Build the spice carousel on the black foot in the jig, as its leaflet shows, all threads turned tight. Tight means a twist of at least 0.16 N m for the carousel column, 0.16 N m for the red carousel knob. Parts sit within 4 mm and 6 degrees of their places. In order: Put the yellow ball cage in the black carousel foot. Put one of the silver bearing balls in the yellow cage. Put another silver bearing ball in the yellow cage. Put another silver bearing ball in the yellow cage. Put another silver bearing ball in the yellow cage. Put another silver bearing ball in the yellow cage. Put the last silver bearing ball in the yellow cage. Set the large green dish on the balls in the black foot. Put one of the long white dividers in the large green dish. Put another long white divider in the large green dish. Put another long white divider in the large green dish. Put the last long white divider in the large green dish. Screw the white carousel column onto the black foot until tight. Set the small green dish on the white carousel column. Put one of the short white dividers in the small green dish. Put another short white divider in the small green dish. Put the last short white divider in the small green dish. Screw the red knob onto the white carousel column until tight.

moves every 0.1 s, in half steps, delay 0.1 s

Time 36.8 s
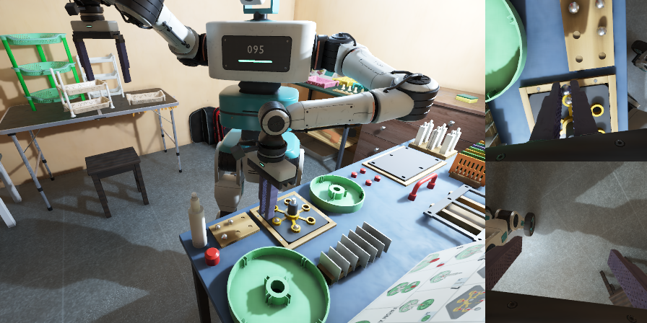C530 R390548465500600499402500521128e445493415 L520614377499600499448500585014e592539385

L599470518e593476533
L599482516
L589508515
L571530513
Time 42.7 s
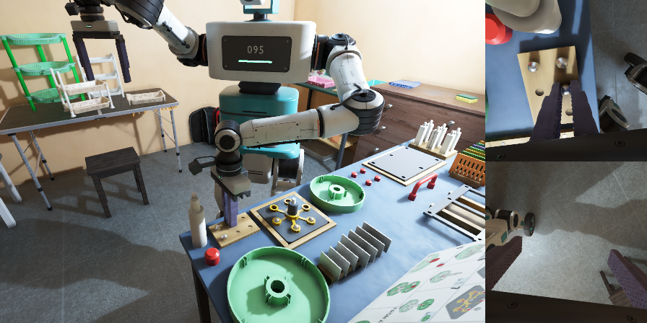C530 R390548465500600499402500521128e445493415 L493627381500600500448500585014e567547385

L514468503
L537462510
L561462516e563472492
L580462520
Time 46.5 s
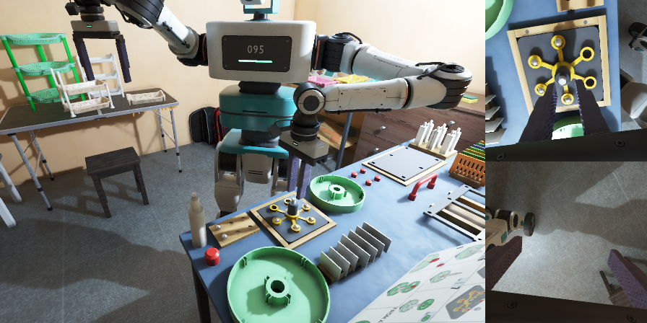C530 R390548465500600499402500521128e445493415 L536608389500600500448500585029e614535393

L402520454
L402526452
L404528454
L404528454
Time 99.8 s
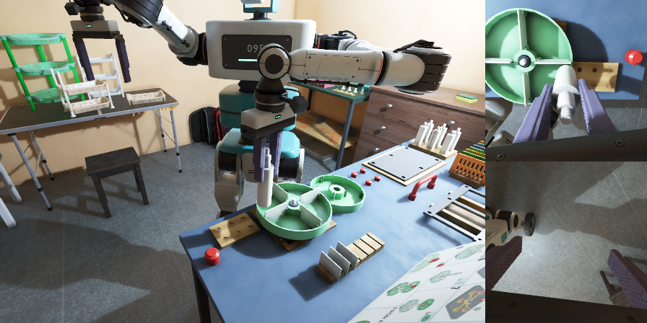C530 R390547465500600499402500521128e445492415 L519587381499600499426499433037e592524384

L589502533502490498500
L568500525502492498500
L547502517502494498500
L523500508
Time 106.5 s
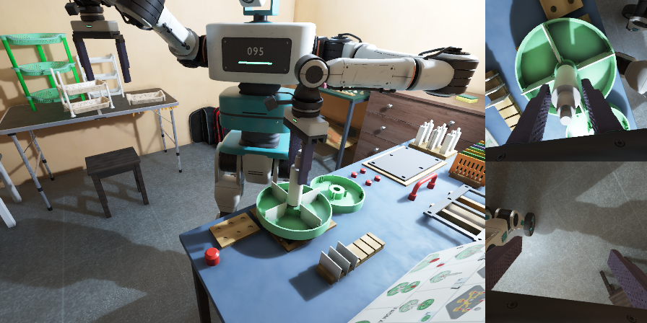C530 R390548465500600499402500521128e445494415 L538593388500600500462500593047e613528392

L500500500500392500500
L500500500500390500500e502496500
L500500500500390500500
L500500500500392500500
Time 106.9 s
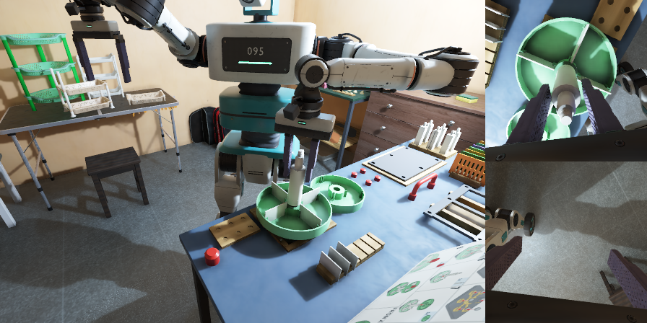C530 R390548465500600499402500521128e445493415 L538593388500600500406500534047e613527392

L500500500500392500500
L500500500500390500500
L500500500500390500500e498492498
L500500500500398500500
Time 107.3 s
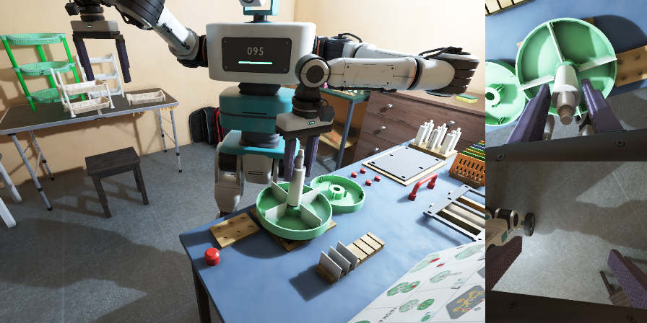C530 R390548465500600499402500521128e445493415 L538593388500600500412500453047e613528392

L500500500500438500500
L500500500500480500500
hold
L500500500500500500480
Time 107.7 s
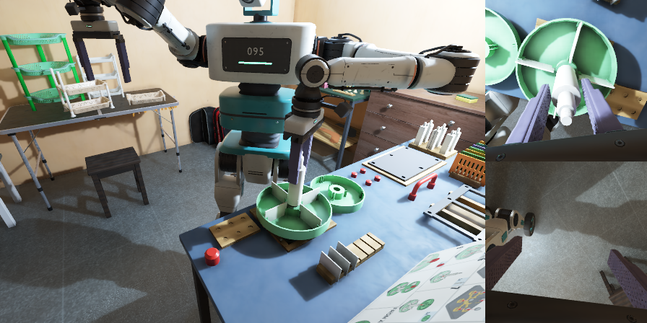C530 R390548465500600499402500521128e445494415 L538593388500600500444500417047e613527392

hold
hold
hold
hold
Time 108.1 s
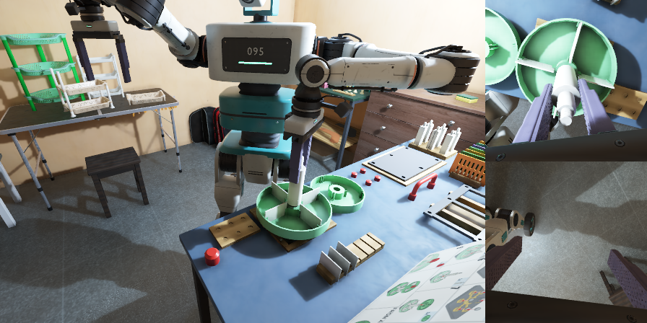C530 R390548465500600499402500521128e445494415 L538593388500600500444500417037e613527392

hold
L500500500500546500500
L500500500500594500500
L500500500500608500500
L500500502500608500500
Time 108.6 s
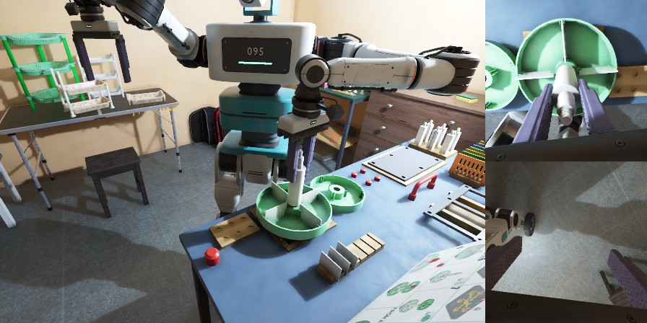C530 R390548465500600499402500521128e445494415 L538593388500600500413500450037e613527392

L500500502500610500500
L500500500500610500500e498492498
L500500500500610500500
L500500500500610500500
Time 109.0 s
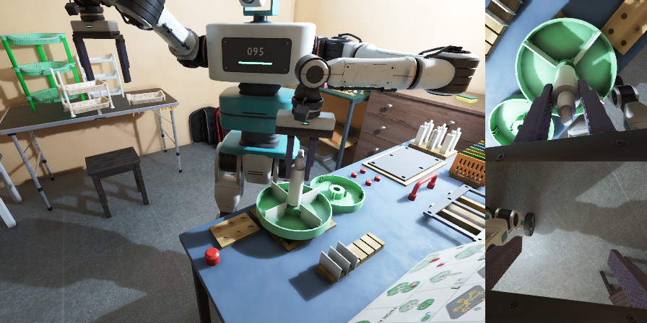C530 R390548465500600499402500521128e445494415 L538593388500600500405500531037e613527392

L500500500500608500500
L500500500500608500500
L500500500500610500500
L500500500500610500500e502498500
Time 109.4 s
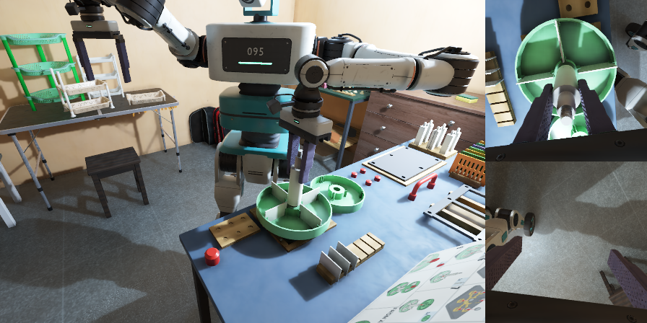C530 R390548465500600499402500521128e445494415 L538593388500600500459500591037e613528392

L500500500500610500500
L500500500500610500500
L500500500500608500500
L500500500500608500500e504498500
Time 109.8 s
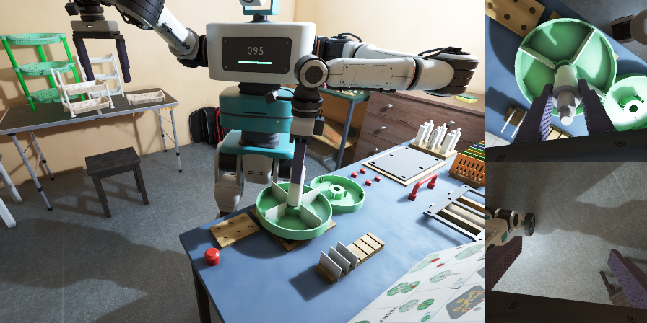C530 R390548465500600499402500521128e445493415 L538593388500600500540500592037e613528391

L500500500500610500500
L500500500500610500500
L500500500500610500500
L500500500500610500500e502494500
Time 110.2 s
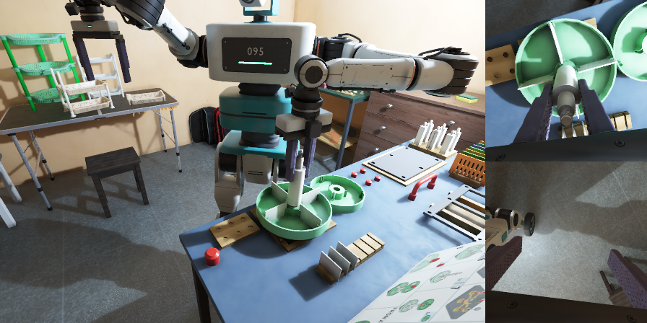C530 R390548465500600499402500521128e445494415 L538593388500600500595500532037e613528391

L500500500500608500500
L500500500500608500500
L500500500500610500500
L500500500500610500500
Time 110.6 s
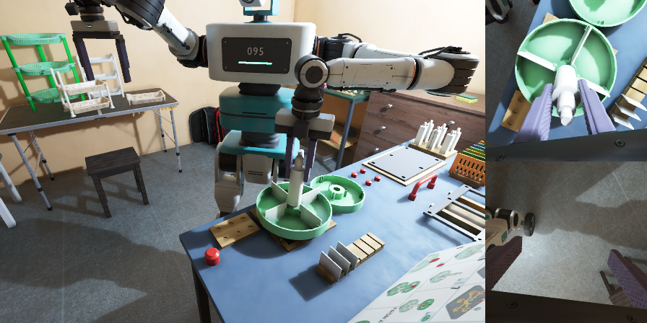C530 R390548465500600499402500521128e445494415 L538594388500600500587500451037e613528392

L500500500500610500500
L500500500500602500510e500494500
L500500500500562500500
L500500500500522500500
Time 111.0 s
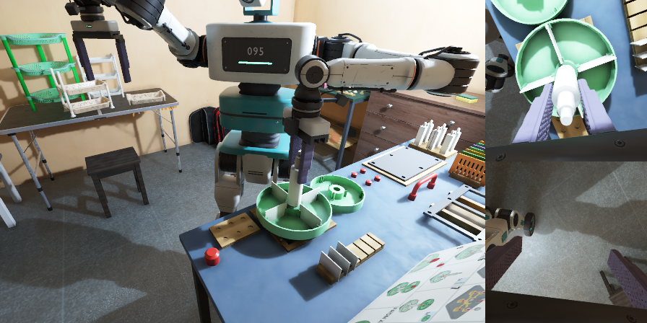C530 R390548465500600499402500521128e445494415 L538594388500600500529500404037e613528392

hold
hold
hold
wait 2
L498500500500452500500
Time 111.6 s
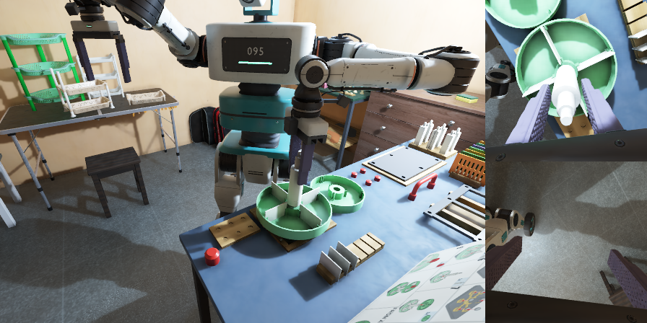C530 R390548465500600499402500521128e445494415 L538594388500600500525500403047e613527392

L498500500500406500500
L500500500500392500500
L502500500500392500500
L502500500500392500500e500496500
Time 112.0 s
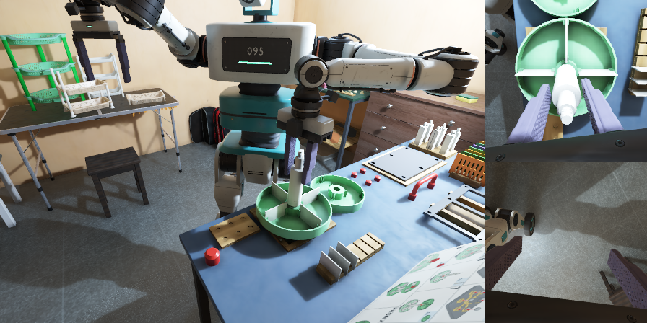C530 R390548465500600499402500521128e445494415 L538594388500600500572500431047e613528392

L500500500500390500500
L500500500500390500500
L500500500500390500500
L500500500500390502500e502494500
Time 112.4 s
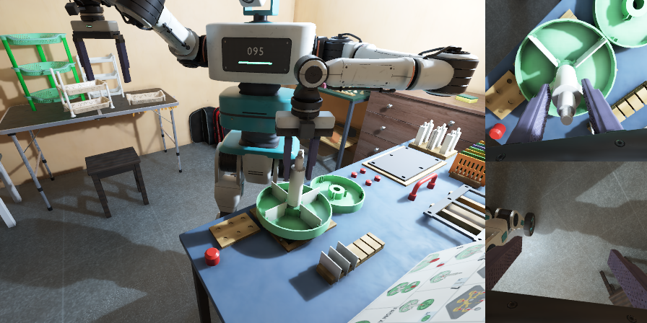C530 R390548465500600499402500521128e445494415 L538594388500600500600500507047e613528391

L500500500500392502500
L500500500500392500500
L500500500500390500500
L500500500500390500500
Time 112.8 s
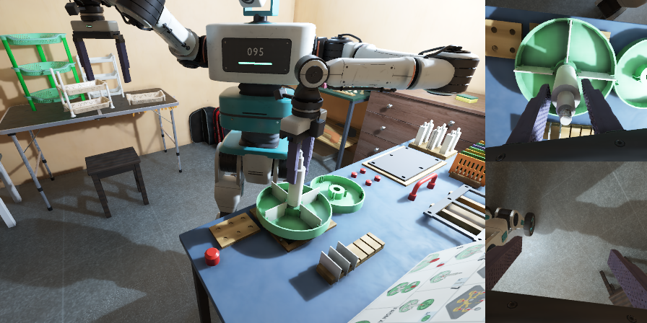C530 R390548465500600499402500521128e445494415 L538594388500600500561500579047e613527391

L500500500500392502500
L500500500500392502500e502494500
L500500500500390500500
L500500500500390500500
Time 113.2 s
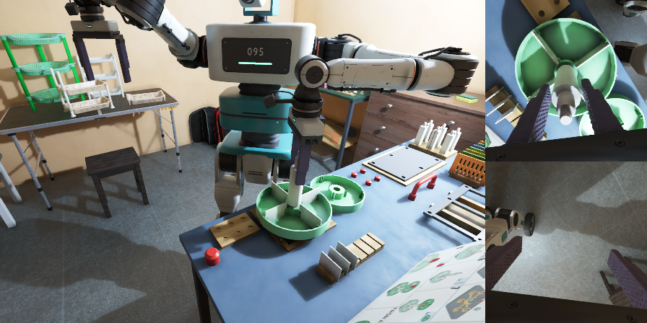C530 R390548465500600499402500521128e445494415 L538594388500600500483500598047e613527392

L500500500500392500500
L500500500500392500500
L498500500500390500500
L500500500500390500500
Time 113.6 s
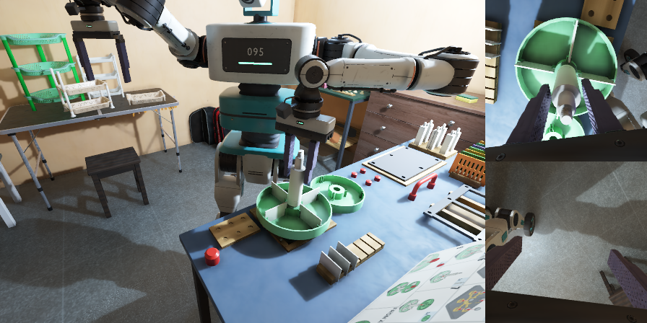C530 R390548465500600499402500521128e445494415 L538594388500600500415500553047e613528392

L500500500500392500500e500496500
L500500500500392500500
L500500500500390500500
L500502500500390500500
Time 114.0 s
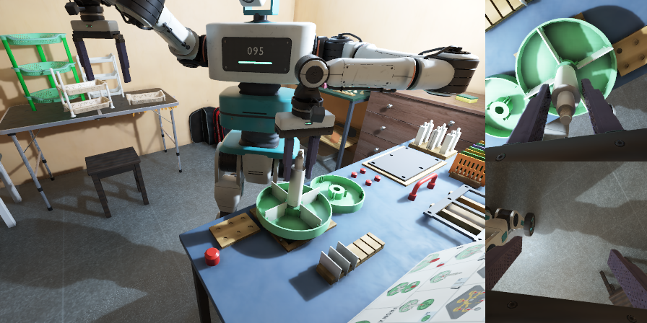C530 R390548465500600499402500521128e445493415 L538593388500600500404500473047e613528392

L500500500500398500500e502498500
L500500500500438500500
L500500500500480500500
hold
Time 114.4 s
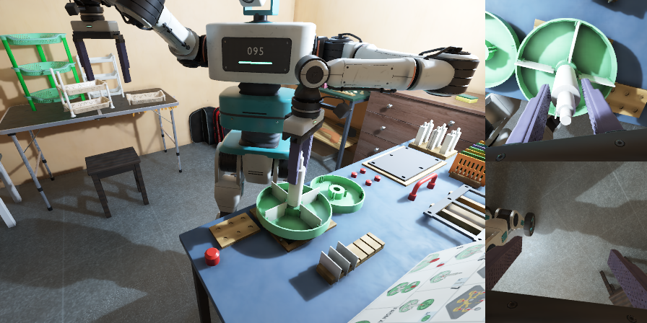C530 R390548465500600499402500521128e445494415 L538594388500600500443500418047e613528392

L500500500500500500480
hold
hold
hold
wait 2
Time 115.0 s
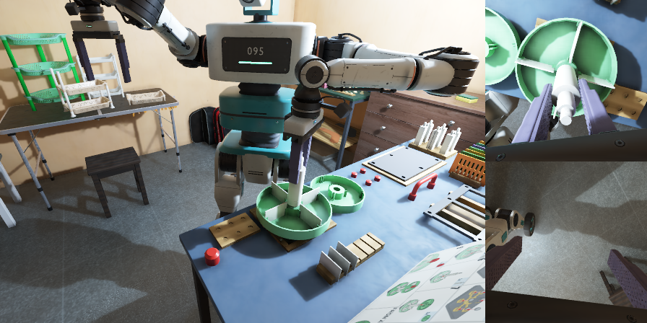C530 R390548465500600499402500521128e445493415 L538594388500600500444500417037e613528392

hold
hold
L500500500500546500500
L500500500500594500500
L500500500500608500500
